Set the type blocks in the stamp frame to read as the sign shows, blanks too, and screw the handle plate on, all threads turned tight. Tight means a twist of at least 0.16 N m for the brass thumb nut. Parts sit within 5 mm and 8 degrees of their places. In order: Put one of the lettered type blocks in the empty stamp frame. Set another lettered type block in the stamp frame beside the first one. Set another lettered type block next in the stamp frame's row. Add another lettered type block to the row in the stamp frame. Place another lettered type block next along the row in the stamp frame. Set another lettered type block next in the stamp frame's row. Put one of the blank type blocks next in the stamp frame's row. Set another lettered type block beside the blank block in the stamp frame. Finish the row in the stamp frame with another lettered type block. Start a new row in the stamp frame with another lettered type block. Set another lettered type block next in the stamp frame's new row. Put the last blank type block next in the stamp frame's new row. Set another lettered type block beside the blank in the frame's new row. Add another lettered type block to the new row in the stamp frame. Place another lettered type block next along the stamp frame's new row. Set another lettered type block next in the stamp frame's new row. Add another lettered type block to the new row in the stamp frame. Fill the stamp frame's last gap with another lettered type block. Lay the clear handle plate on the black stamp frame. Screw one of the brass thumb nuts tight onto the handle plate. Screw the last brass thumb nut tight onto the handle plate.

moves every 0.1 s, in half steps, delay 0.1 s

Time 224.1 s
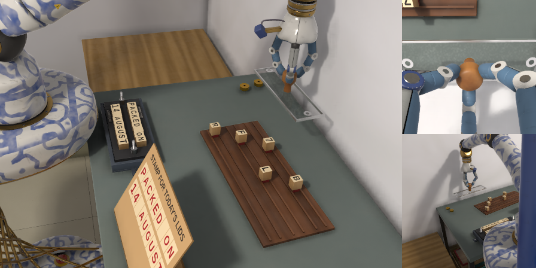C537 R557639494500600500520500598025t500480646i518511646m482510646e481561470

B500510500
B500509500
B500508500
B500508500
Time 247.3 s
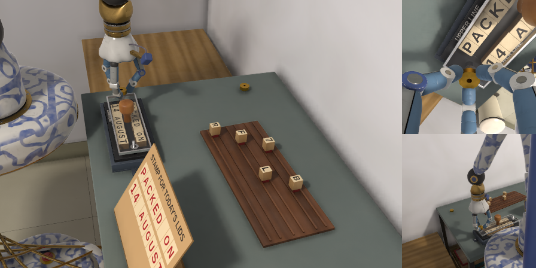C537 R458657501500600500406500465020t500483646i515509646m483509646e434526462

R500506500
R500504500
R500502500
hold
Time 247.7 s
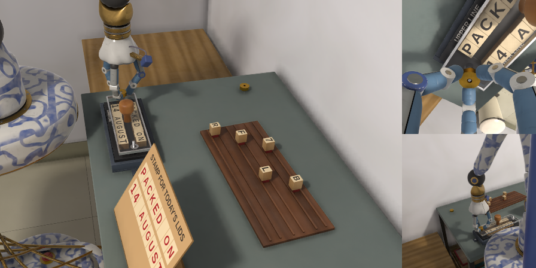C537 R458658501500600500406500465020t500483646i515509646m483510646e435527463

hold
R500500500500518500500
R500500500500540500500
R500500500498570499500
R500500500498598499500
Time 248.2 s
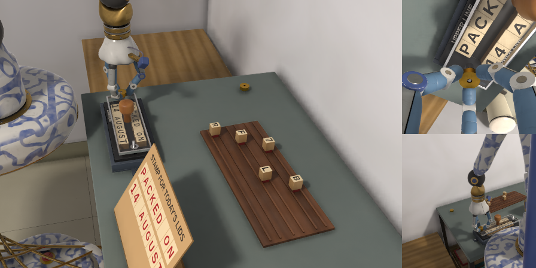C537 R458658501500600500402500479020t500483646i515509646m484510646e434527464

R502500501500610500500
R502502501500612500500
R502500501500612500500
R502500501500612500500
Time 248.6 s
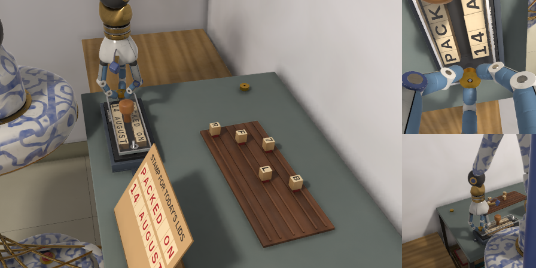C537 R458658501500600500417500555020t500484646i516509646m484510646e431525469

R502502501499612502500
R502500501497614501500
R502500501498614499500
R504502502500612500500t499509496i486496494m512490493
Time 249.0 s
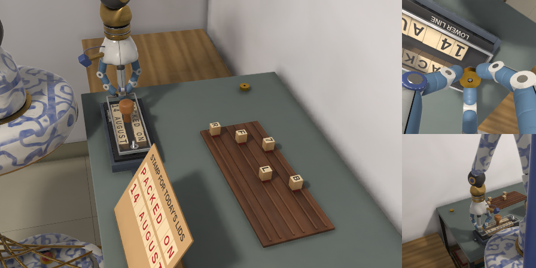C537 R458658501499600500478500597020t500484646i517509646m485510646e428525473

R504502502500612500500
R504500502498612499500
R504500502498614499500
R504502500500612500500
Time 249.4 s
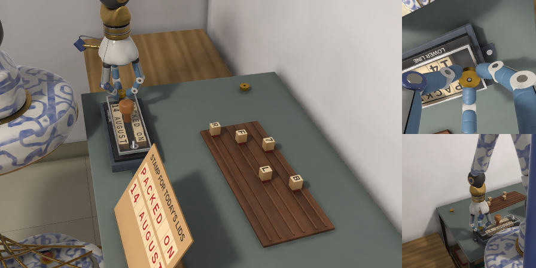C537 R458658501500600500568500574020t500482646i517508646m485509645e425524478

R504502500500612500500
R503502499498612499500i486498494m511492494
R503502499498612499500
R503502499500614500500
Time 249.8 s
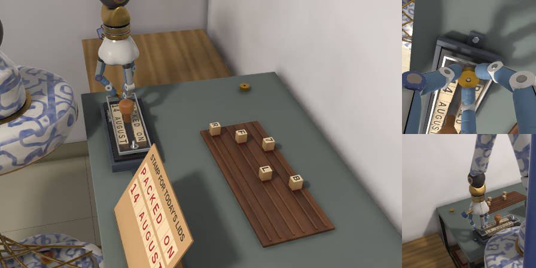C537 R458658501500600500600500497020t500482646i516508646m484508645e423524481

R503502499500614500500
R503502499498612499500
R501502498498612499500t499511495i489497496m513494494
R501502498500612500500
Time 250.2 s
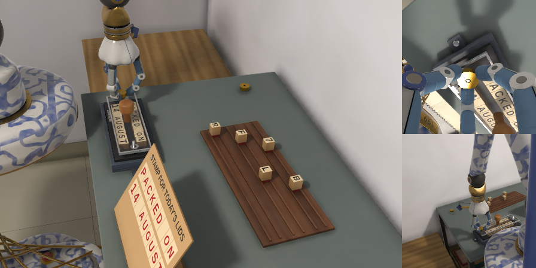C537 R458658501500600501570500428020t500482646i514509645m483507646e421525486

R501502498499612502500
R501502498497612501500t499511495i490495495
R500502500497612501500
R500502500498614499500
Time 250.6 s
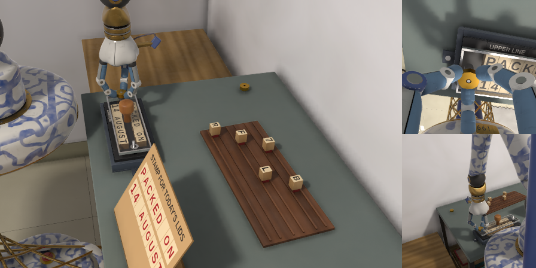C537 R458658501500600500481500402020t500483646i514510646m482508646e418525490

R500502500498612499500
R500502500500606500500
R500502500500566500500
Rt499509496i488494494m514491493
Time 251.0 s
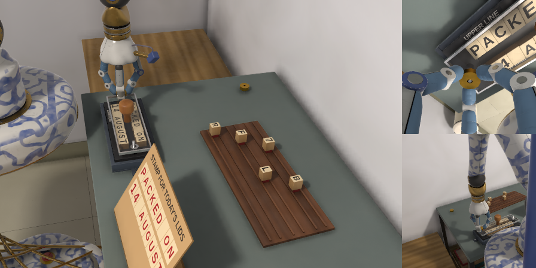C537 R459658501500600500414500449020t500484646i515510646m483510646e415526495

R500502500499502502500
hold
hold
R500500500500500500500
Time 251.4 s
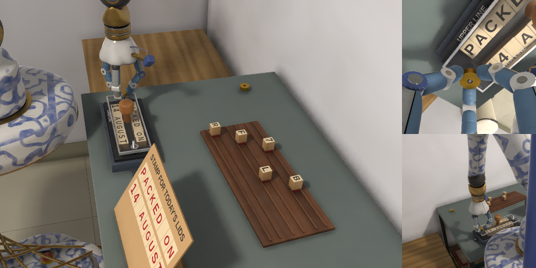C537 R459658501500600500409500458020t500484646i515510646m483510646e415527496

hold
hold
hold
R500500500
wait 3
Rt499508496i489494495m513492493
Rt500504498i495497498m506496497
R499502502500496500500t500499500i500501500m500500501
R499502502500492500500i501501500m499500500
R500502500500484500500t500499500i501501500m498501500
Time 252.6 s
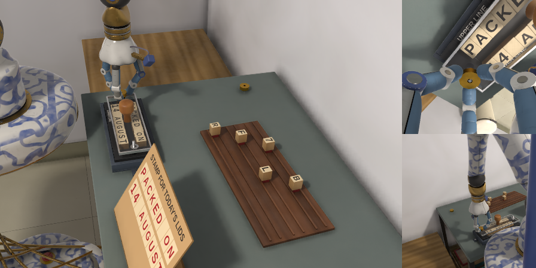C537 R458658501500600500410500456022t500483646i517510646m483510647e415527496

R500502500500466500500t500498500i501501500
R500500500500444500500t500497500i503501500m497502500
R500498500501420498500t500496500i503501500
R500498500503400499500i502501500
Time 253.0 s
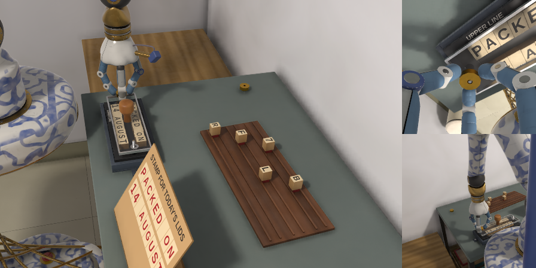C537 R459658501500600500429500429027t500480646i518511646m480511646e416527495

R501500498502394501500t500497500i501501500
R501500498500392500500i501500500
R500500500501392498500
R500500500502392501500i501500500
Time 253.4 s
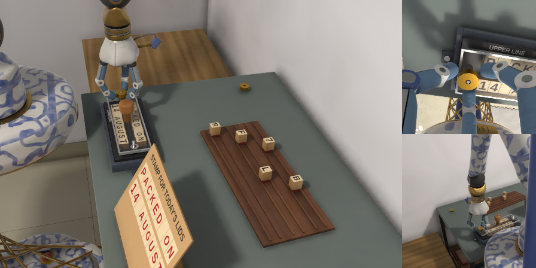C537 R459658501500600500503500400031t500476646i520512646m479512647e419525490

R500500500502394501500
R500498500501392498500
R500498500501394498500t500499501
R500500500502394501500
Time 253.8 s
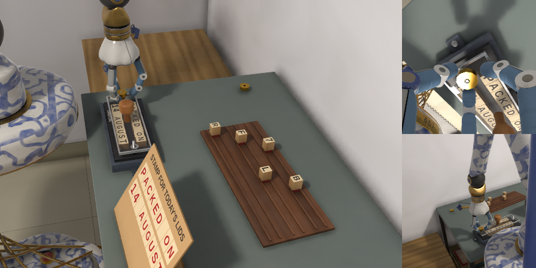C537 R459658501501600500568500427032t500476646i521512646m479512647e421525485

R501500498501392503500
R498500499500392500500
R500500500501392498500
R500500500500394500500
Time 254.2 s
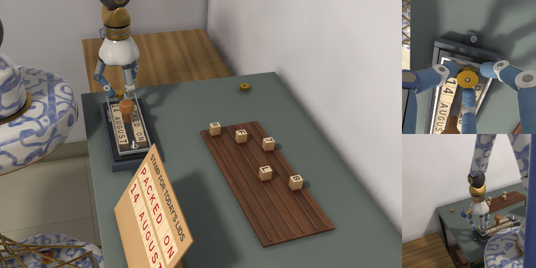C537 R458658501500600500599500512033t500475647i521512646m479512647e424524481

R500500500500394500500
R500500500502394501500
R500498500502394501500
R501498498500392500500
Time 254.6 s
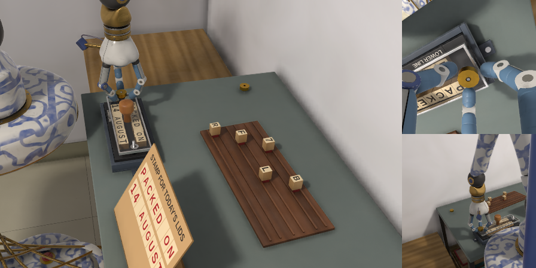C537 R459658501500600501560500580033t500475647i521512646m479512647e426525478

R501500498500392500500
R500500500500392500500
R500500500500392500500
R500500500502392501500
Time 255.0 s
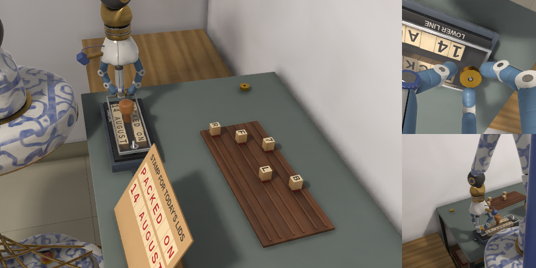C537 R459658501500600500481500598033t500475647i521512646m479512647e428525474

R500500500502392501500
R500500500500392500500
R500500500500392500500
R500500500502394501500
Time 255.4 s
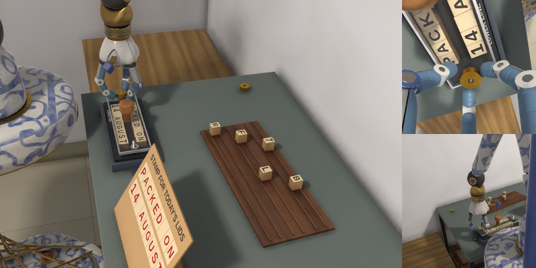C537 R459658501500600500415500552033t500475647i521512646m479512647e432526469

R500500500502394501500
R498498499501392498500
R500498500501392498500
R500500500502402501500
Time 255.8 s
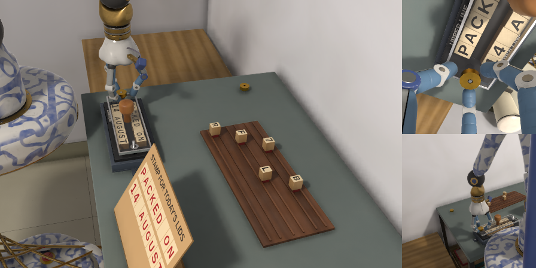C537 R459658501500600500402500482033t500475647i521512646m479512647e435527464

R501500498502438501500
R500500500500480500500
hold
R500500500500500500500
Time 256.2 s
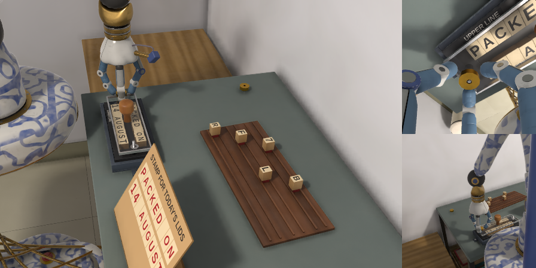C537 R459658501500600500421500439033t500475647i521512646m479512647e437528460

hold
hold
R498498499500502500500t500504500i498499500m502498500
R498498499500506500500t500506500i496497500m504497500
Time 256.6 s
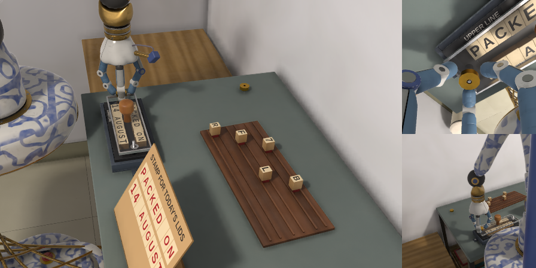C537 R458658501500600500421500439033t500475647i521512646m479512647e437528460

R497498501500518500500t500506500m504497500
R497498501500534500500t500505500i496497500m505498500
R498500499500566500500t500503499i498499499m503499499
R498500499500596500500t500506497i494497497m507496497
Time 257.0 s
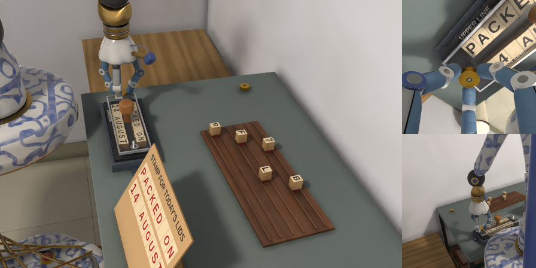C537 R458658501500600500410500457023t500481648i517509647m483510647e436528461

R500500500499608502500t500510495i489495494m511493494
R500500500499610502500t500511495i487494494m512492493
R500498500498610499500m511492493
R500498500498610499500i488495494m511491493
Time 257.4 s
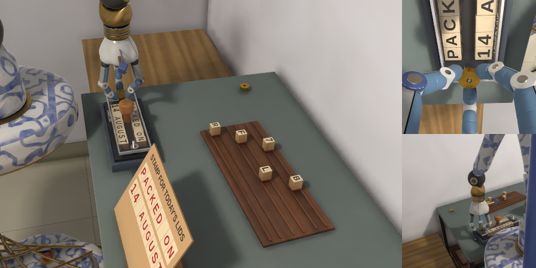C537 R458658501499600500407499537020t500483646i516508646m484510646e433526466

R500498500498610499500
R500498500500608500500
R500498500500610500500
R500498500499610502500
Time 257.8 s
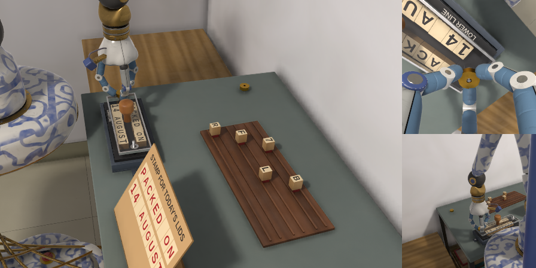C537 R458658501500600500456500590020t500483646i516508646m484510646e429525471

R502498501499612502500
R502498501498610499500
R500498500498608499500
R500500500500612500500
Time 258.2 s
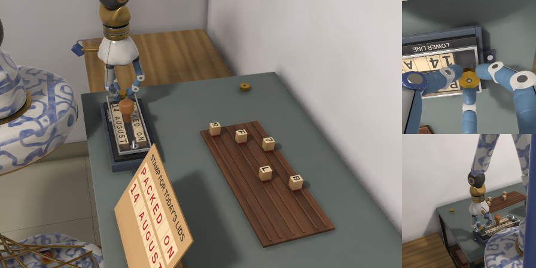C537 R458658501500600500547500588020t500483646i516508646m484510646e427524476

R500500500500612500500
R501498498498610499500i487496494m510491494
R501498498497610501500
R500500500500610500500
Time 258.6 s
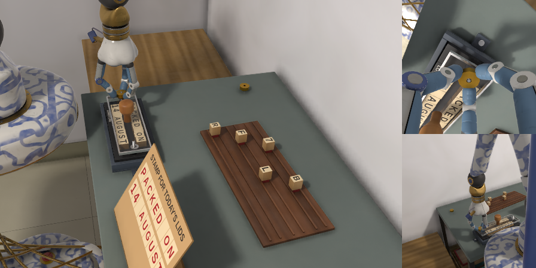C537 R458658501500600500595500532020t500483646i516508645m484510646e424524480

R500500500500610500500
R500498500500610500500
R500498500500610500500
R498500499498610499500
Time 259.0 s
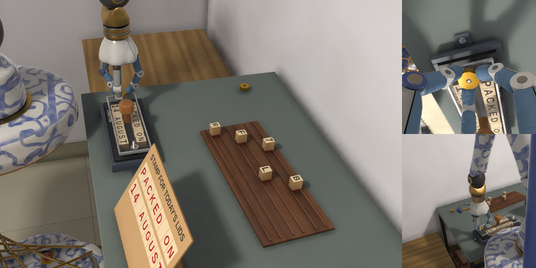C537 R458658501500600501582500442020t500483646i515509645m483509646e422524483

R498500499497610501500i489495495m512491494
R500498500499610502500
R500500500500612500500
R500500500498610499500
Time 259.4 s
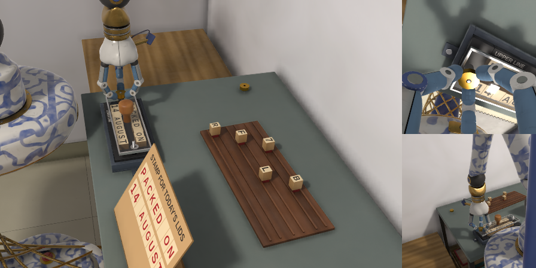C537 R458658501499600500520500402020t500483646i515509645m483509646e420525488

R499500502498610499500
R499500502498610499500
R500500500500612500500
R499500502500602500500
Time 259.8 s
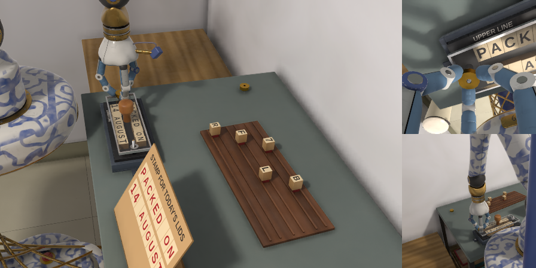C537 R458658501500600500432500427020t500483646i515510646m483509646e417526493

R499500502500562500500
hold
hold
Rt500506497i492496496m509493495
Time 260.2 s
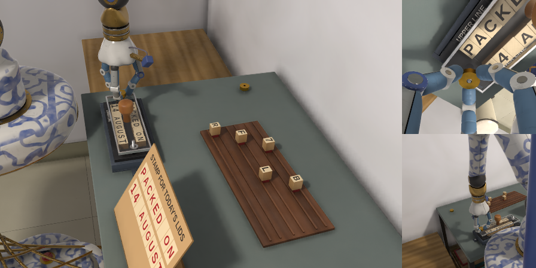C537 R458658501500600500409500458020t500483646i515509646m483509646e415526495

R499500502499496502500t500502499i497498499m503498499
R499500502500490500500t500499500i501500500m499500500
R501500503500482500500t500499500i501501500m499501500
R500500500500464500500t500498500i501501500m498501500
R500500500500444500500t500498500i501501500m498501500
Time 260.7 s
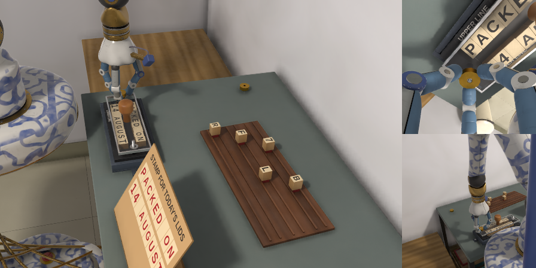C537 R458658501500600500412500452023t500481646i517510646m482510646e415526495

R500498500500420500500t500496500i503502500m496502500
R500498500500400500500t500496500m498501500
R500500500501392498500i502501500
R500500500503392499500t500498500i502500500
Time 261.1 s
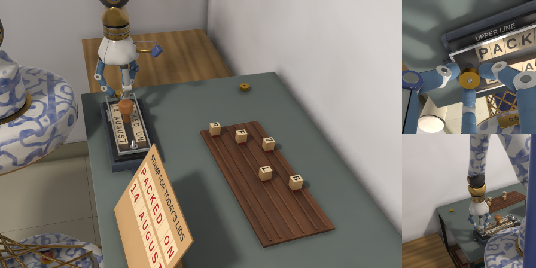C537 R458658501500600500444500417028t500478647i519512646m480512646e417526492

R499500497502394501500
R501500498500394500500
R500498500500392500500
R500498500502392501500
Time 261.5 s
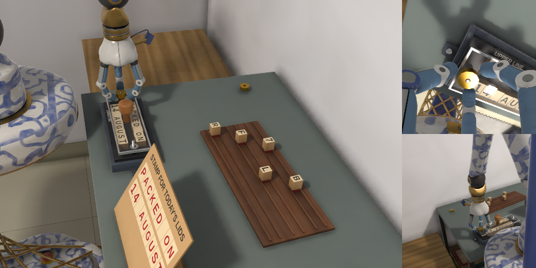C537 R458658501500600500523500403032t500476647i521512646m479512646e420525487

R500500500502392501500
R500500500500392500500
R500500500500392500500
R500500500502392501500
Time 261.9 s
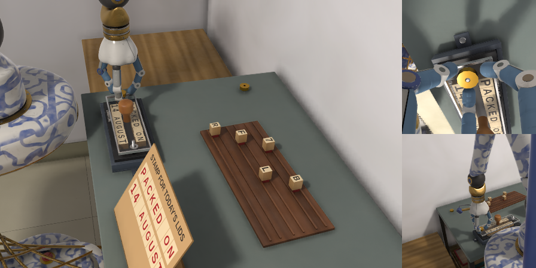C537 R458658501500600500592500460032t500476647i521512646m479512646e422524483

R501500498502394501500
R501498498500392500500
R500498500500392500500
R500500500502392501500
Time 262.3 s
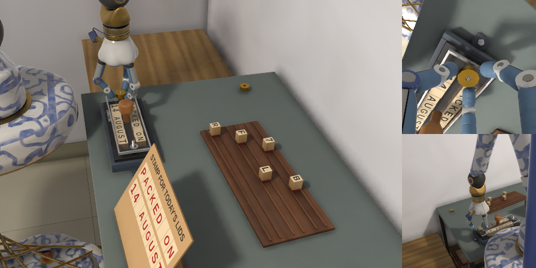C537 R458658501500600500595500531032t500476647i521512646m479512646e425524479

R500500500502392501500
R498500499500392500500
R498500499500392500500
R500500500502394501500
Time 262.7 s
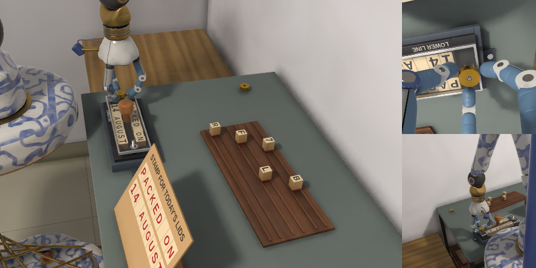C537 R458658501500600500541500591032t500476647i521512646m479512646e427525475

R502500501502394501500
R500500500501392498500
R500500500501392498500
R500500500500392500500
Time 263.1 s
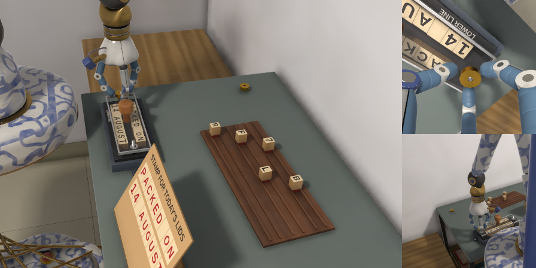C537 R458658501500600500452500588032t500476647i521512646m479512646e430525471

R501500498500392500500
R500498500502394501500
R498498499502394501500
R500500500500392500500
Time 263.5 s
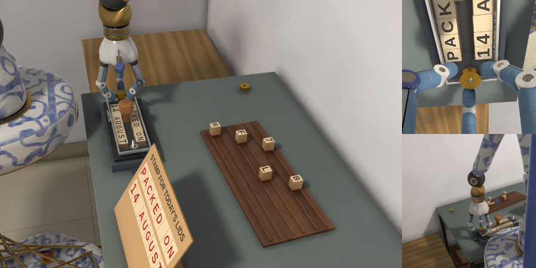C537 R458658501500600500406500533032t500476647i521512646m479512646e433526466

R500500500500394500500
R500500500500400500500
R501500498500440500500
R500500500502478501500
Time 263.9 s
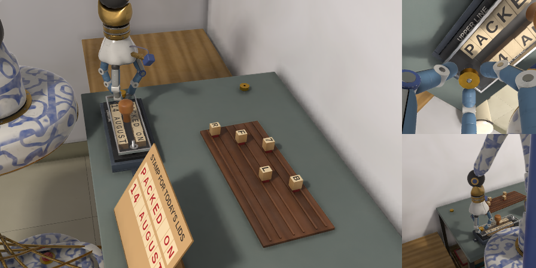C537 R458658501500600499415500447032t500476647i521512646m479512646e437528461

hold
hold
R497500501500502500500t500503500i498499500m502499500
R497498501500506500500t500505500i496498500m504498500
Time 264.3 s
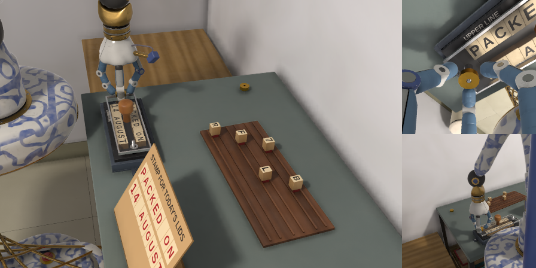C537 R458658501500600500421500439032t500476647i521512646m479512646e437529459

R498498499500518500500t500505500
R498498499500536500500t500505500i496498500m504498500
R499500502498568499500t500501500i498499500m501499500
R499500502498596499500t500504498i496498498m505497498
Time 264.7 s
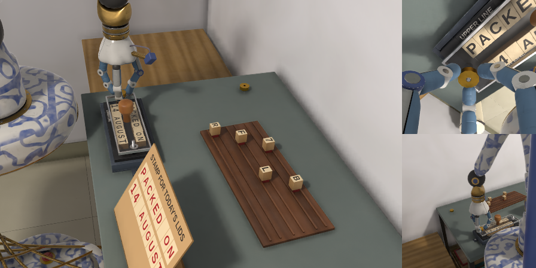C537 R458658501500600500415500447025t500480647i518510646m482510646e436528460

R500500500500608500500t500508496i490495495m509494495
R500500500500610500500t500511495i487493493m513492493
R500500500498610499500
R500500500498610499500t500509496m511492494
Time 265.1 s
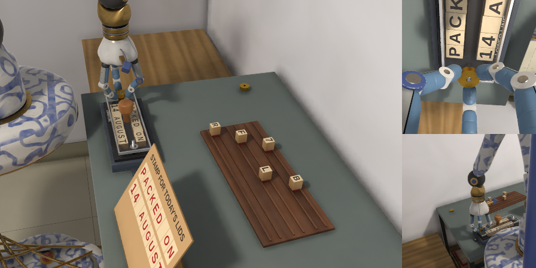C537 R457658501500600500401500516021t500482646i516509646m484510646e433526466

R500498500500610500500
R500498500499610502500i489494495
R500500500499610502500
R500500500500610500500
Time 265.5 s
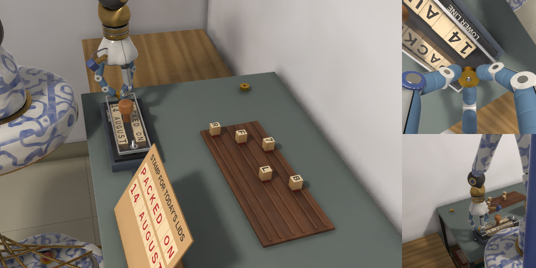C537 R458658501500600500456500590020t500482646i515509645m485510646e430525471

R498500499498610499500
R498500499498610499500
R500500500500610500500
R500500500500608500500
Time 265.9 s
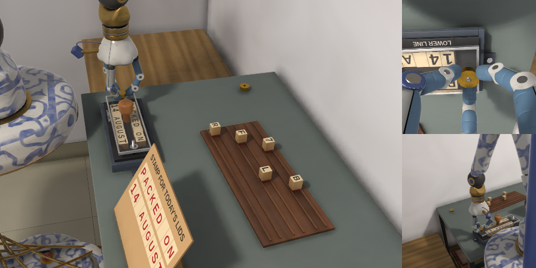C537 R458658501500600500538500592020t500482646i515509645m485509646e427524476

R500500500499610502500
R498500499499610502500i490493495
R498500499500610500500
R498500499498610499500
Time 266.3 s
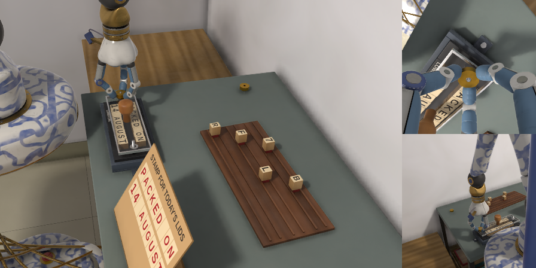C537 R458658501500600500595500532020t500482646i515509645m485510646e425524479

R499500502498610499500
R499500502500610500500
R499500502500612500500
R499500502499608502500
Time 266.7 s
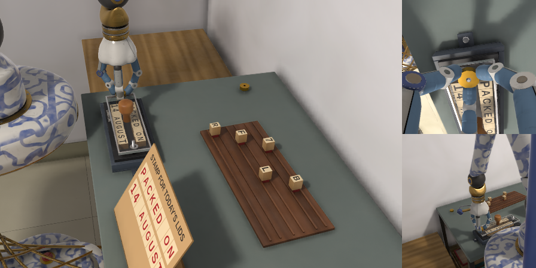C537 R458658501500600500587500450020t500482646i515509646m485510646e422524483

R499500502499608502500
R499500502498610499500
R499500502498610499500
R499500502500610500500i490492494m510491494
